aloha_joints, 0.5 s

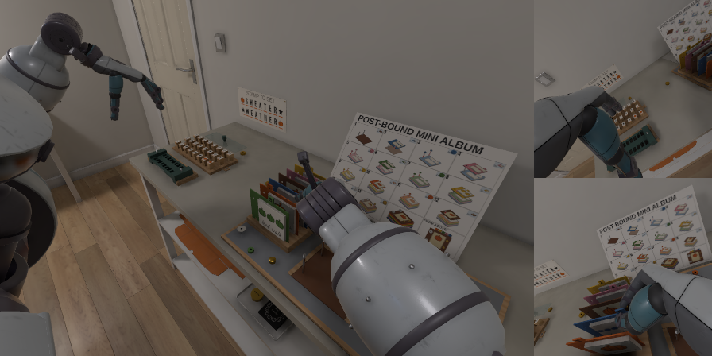R joints 117 55 -81 127 50 -51 118, 707 -13 926, 8 79 -61, 97 -21 -15, 4, tips 21 41 153, 24 75 155, 9 54 93. L joints 10 77 70 125 89 -98 23, 490 527 1083, 0 0 -100, -100 0 0, 119, tips 21 14 152, 30 -130 154, 6 -130 154. Torso joints 269. Base. Camera 279 -374 1353, 53 65 -55, 76 -65 -3
[0.172, 1.347, 1.230, 2.180, 1.550, -1.712, 0.401, 1.00, 0.021, 0.014, 0.152, 0.030, -0.130, 0.154, 0.006, -0.130, 0.154, 2.047, 0.960, -1.414, 2.224, 0.880, -0.883, 2.057, 0.03, 0.021, 0.041, 0.153, 0.024, 0.075, 0.155, 0.009, 0.054, 0.093, 0.269, 0.000, 0.000, 0.000]

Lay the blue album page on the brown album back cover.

[0.172, 1.348, 1.231, 2.180, 1.551, -1.713, 0.401, 1.00, 0.021, 0.014, 0.152, 0.030, -0.130, 0.154, 0.006, -0.130, 0.154, 2.047, 0.959, -1.419, 2.224, 0.875, -0.881, 2.061, 0.00, 0.021, 0.047, 0.153, 0.024, 0.072, 0.155, 0.009, 0.054, 0.093, 0.268, 0.000, 0.000, 0.000]
